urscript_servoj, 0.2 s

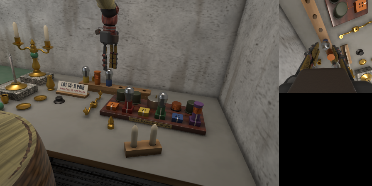R joints 1 49 18 52 0 61 109, 808 -17 155, 0 -1 -100, -94 34 0, 50. Torso joints 274. Camera -91 -339 423, 90 15 -40, 19 -98 8
servoj([0.0212, 0.8548, 0.3076, 0.9158, -0.0061, 1.0593, 1.8987])
rq_move(158)
set_torso([0.274])

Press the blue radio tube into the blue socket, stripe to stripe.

servoj([0.0210, 0.8811, 0.3184, 0.9098, -0.0069, 1.0288, 1.8924])
rq_move(193)
